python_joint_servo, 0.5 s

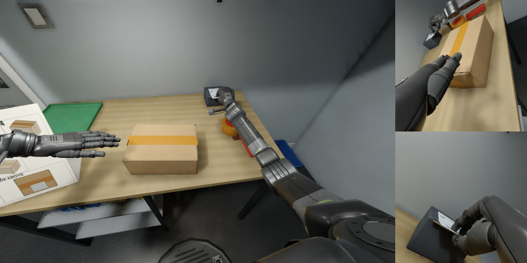R joints 41 24 -17 64 -21 -17 51, 745 -360 84, 75 -12 -65, 64 -11 76, 1, tips 15 38 124, 24 53 126, 6 54 125, -10 41 63, -21 40 57. L joints 94 68 -93 108 116 -52 -42, 437 222 140, 3 -10 -99, -33 94 -11, 29, tips 56 -104 74, 27 -143 97, 5 -153 102, -17 -144 98, -40 -123 85. Torso joints 279. Base. Head -17 43. Camera 95 -24 550, 66 -22 -72, -30 -95 2
right.servo_j([0.719, 0.418, -0.305, 1.109, -0.375, -0.294, 0.886])
right.gripper.move(0.001)
right.move_thumb(0.015, 0.038, 0.124)
right.move_index(0.024, 0.053, 0.126)
right.move_middle(0.006, 0.054, 0.125)
right.move_ring(-0.010, 0.041, 0.063)
right.move_little(-0.021, 0.040, 0.057)
left.servo_j([1.633, 1.196, -1.631, 1.882, 2.031, -0.905, -0.726])
left.gripper.move(0.029)
left.move_thumb(0.056, -0.104, 0.074)
left.move_index(0.027, -0.143, 0.097)
left.move_middle(0.005, -0.153, 0.102)
left.move_ring(-0.017, -0.144, 0.098)
left.move_little(-0.040, -0.123, 0.085)
torso.move(0.279)
base.move(0.000, 0.000, 0.000)
head.move(-0.302, 0.757)

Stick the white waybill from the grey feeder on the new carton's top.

right.servo_j([0.647, 0.388, -0.215, 1.192, -0.464, -0.264, 0.896])
right.gripper.move(0.000)
right.move_thumb(0.016, 0.050, 0.120)
right.move_index(0.021, 0.042, 0.121)
right.move_middle(0.006, 0.048, 0.122)
right.move_ring(-0.010, 0.041, 0.062)
right.move_little(-0.021, 0.040, 0.056)
left.servo_j([1.635, 1.200, -1.631, 1.889, 2.030, -0.904, -0.723])
left.move_thumb(0.056, -0.104, 0.075)
left.move_middle(0.005, -0.154, 0.102)
head.move(-0.301, 0.757)
